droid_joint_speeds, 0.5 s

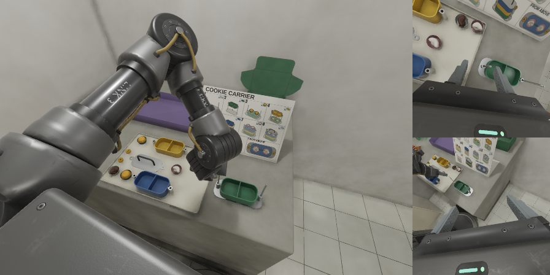R joints 111 81 -80 136 -62 16 -73, 434 -312 426, 45 55 -71, 77 -63 0, 110. L joints 103 6 -132 131 -71 -37 51, 458 170 163, 48 9 -87, 26 -96 4, 58. Torso joints 834. Base. Camera 123 35 711, 62 29 -73, 43 -90 0

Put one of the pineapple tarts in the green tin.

[0.01, -0.01, 0.01, 0.00, -0.01, 0.01, 0.01, 0.00, -0.16, 0.98, 0.10, 0.10, 0.12, -0.01, -0.67, 0.47, -0.004, 0.000, 0.000, 0.000]
